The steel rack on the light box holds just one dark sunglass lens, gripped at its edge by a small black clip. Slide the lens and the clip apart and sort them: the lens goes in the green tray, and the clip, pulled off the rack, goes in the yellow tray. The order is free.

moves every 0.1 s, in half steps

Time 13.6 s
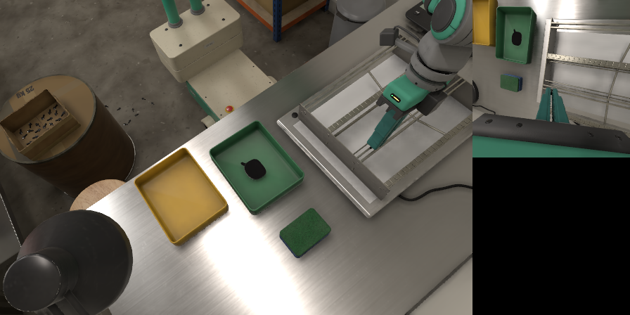C563 R557659333478596484578527556005e562603440

hold
R498498499
R483494499
R463486495e497488497
R440482491e494486492
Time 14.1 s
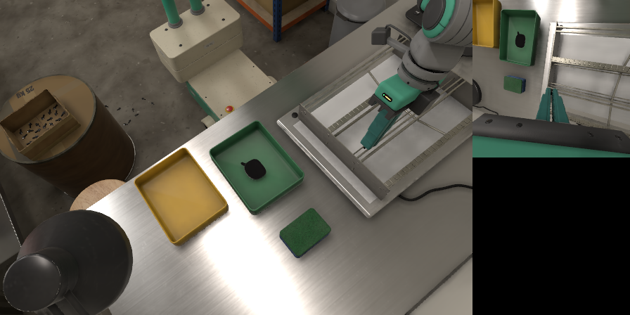C563 R552657332478596484578527556005e562602440

R422480489e489490488
R408482488e484492484
R398484487e481492479
R397486489e478496476
R394490486e474496472
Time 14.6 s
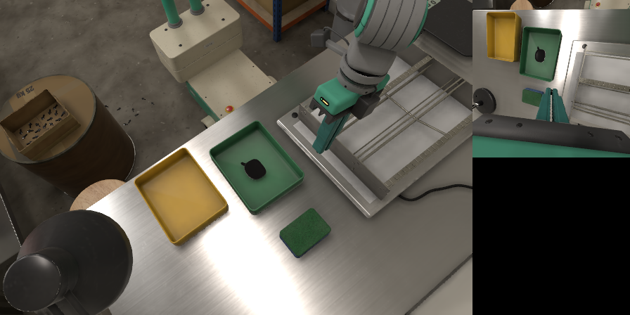C563 R525652329478596484578527556005e558599435

R391492484500500503500e467496467
R391494484e463496466
R395496485e462496465
R394498486e459496465
R394502486e456498465
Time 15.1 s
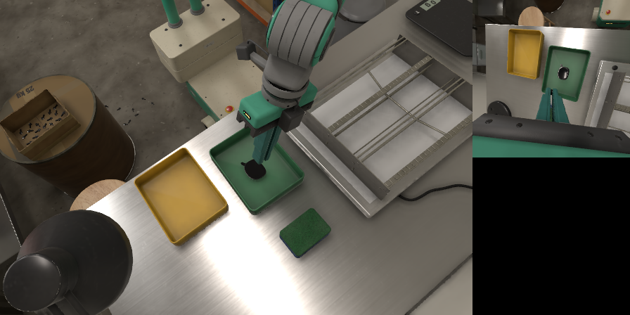C563 R498651324478596484578527556005e547598426

R397504486
R398510487
R397518486
R399530486e443508465
R404540487e445512469
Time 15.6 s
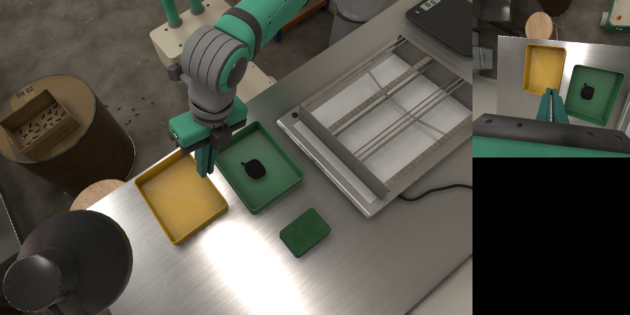C563 R467657320478596484578527556005e532599415

R414556487e449526473
R427570491e456536478
R448576493e468540486
R467574496
R483564499
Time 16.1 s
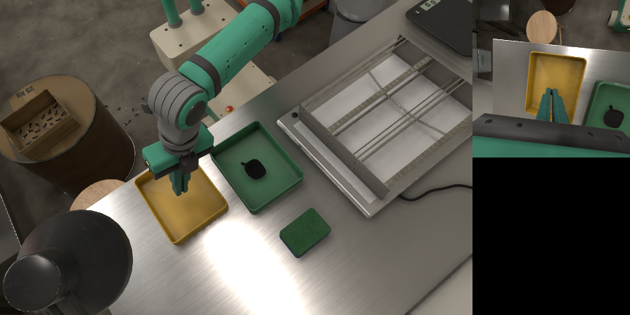C563 R451676318477596484578528556005e521609410

R493546499
R498528499
R498518499
R500508500
hold
